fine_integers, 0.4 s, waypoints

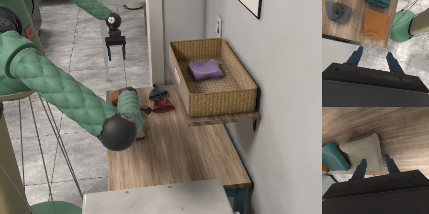R 512 -21 837, -1 26 -97, 1 -97 -26, 52. L 477 514 960, 1 -42 -91, -100 -1 0, 68. Base. Camera 495 -1550 1871, 9 85 -52, 99 -12 -3
51213,-2102,83668,-28794,-90,69,5193,47657,51374,96012,19937,-19708,4440,6844,0,0,0

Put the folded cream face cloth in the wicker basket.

50977,-1945,80400,-28787,-98,55,5193,47668,51379,96007,19937,-19705,4440,6844,1,-2,3
